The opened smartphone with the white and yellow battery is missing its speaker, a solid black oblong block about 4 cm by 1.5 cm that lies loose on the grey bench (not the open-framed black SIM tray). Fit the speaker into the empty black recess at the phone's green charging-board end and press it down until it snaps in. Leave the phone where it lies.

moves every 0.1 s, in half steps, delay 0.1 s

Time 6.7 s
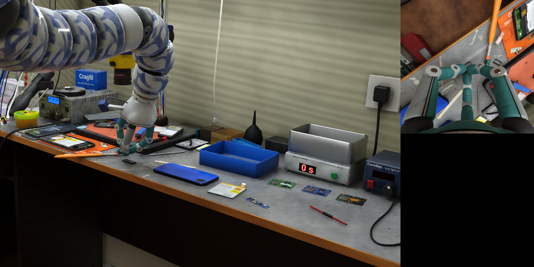C515 R459596565471593522516482597004t500488643i508504641m492504641e446521493

R502508509
R502508507
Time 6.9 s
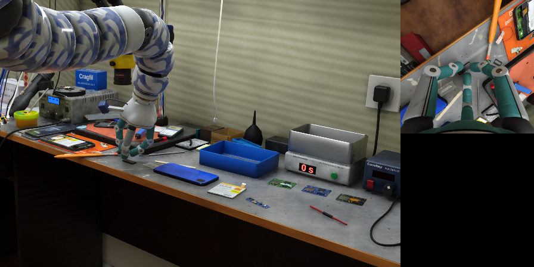C515 R460597566472593522516482597022t500480647i516509646m484509646e448522493

R498510506
R497512503
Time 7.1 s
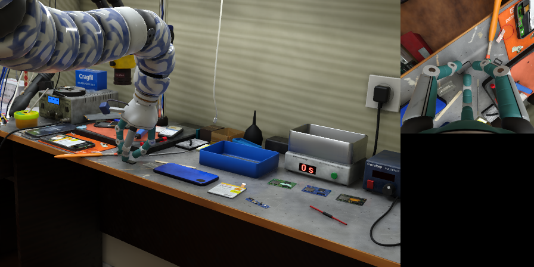C515 R460597567472593522516482597024t500479647i517510646m483510646e449522494

R498514501
R498514499
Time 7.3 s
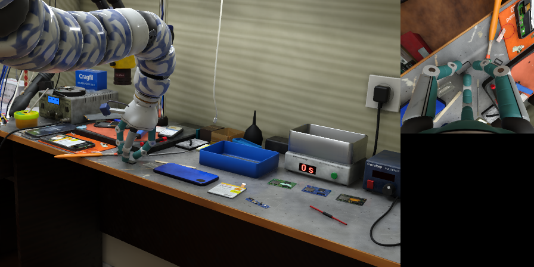C515 R460598567472593522516482597025t500479647i517510647m483510647e450522494

R498514499
R498498499
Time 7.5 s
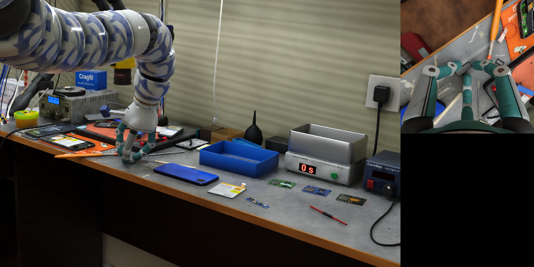C515 R460599567471593522516482597024t500480646i517510647m483510647e450522493

hold
hold
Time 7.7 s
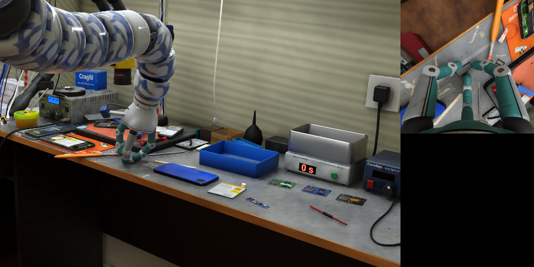C515 R460599567471593522516482597024t500480646i517510647m483511646e450522494

hold
Rt500499500
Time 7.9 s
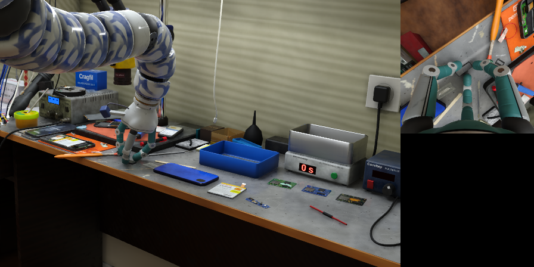C515 R460599567471593522516482597024t500480647i517510647m483510647e450522493

hold
Rt500503500i497498500m503498500
Rt500505500i496497500m504497500
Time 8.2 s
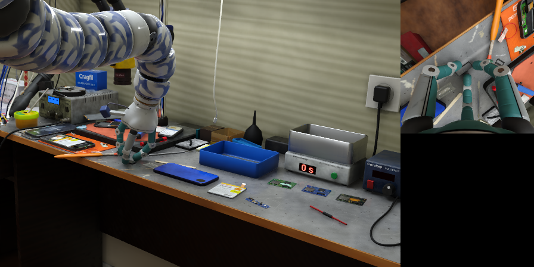C515 R460599567471593522516482597024t500480647i517510647m483510647e450522493

Rm504497500
Rt500505500i496497500m504497500
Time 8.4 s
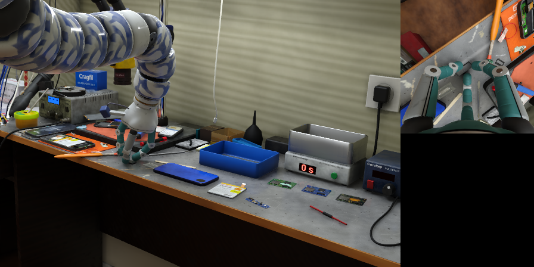C515 R460599567471593522516482597017t500484647i514508647m486508647e450522493

Rt500505500i496498500m504497500
Rt500505500i495498500m505498500
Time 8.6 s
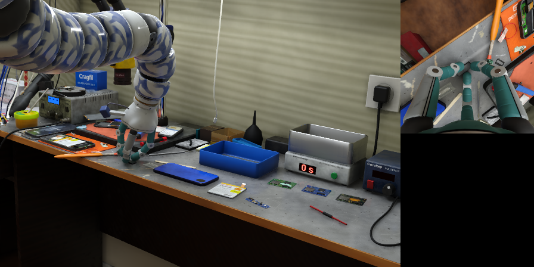C515 R460599567471593522516482597012t500486647i513507647m488507647e450522493

Rt500505500i495498500m505498500
Rt500505500i495497500m505497500
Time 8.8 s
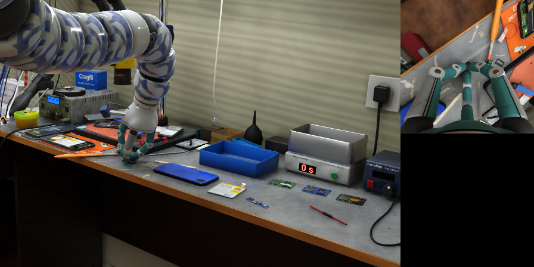C515 R460599567471593522516482597007t500489647i510506647m490506647e450522493

Rt500500499i495497500m500499500
R498500499t500499500i495497500m500499499
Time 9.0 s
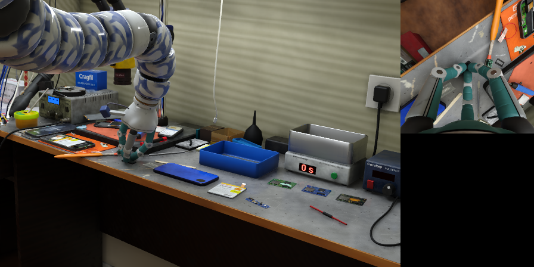C515 R460599567472593522516482597004t500489647i507504647m491507648e450522493

Rt500503498i498499498m504496497
R498500499t500504499
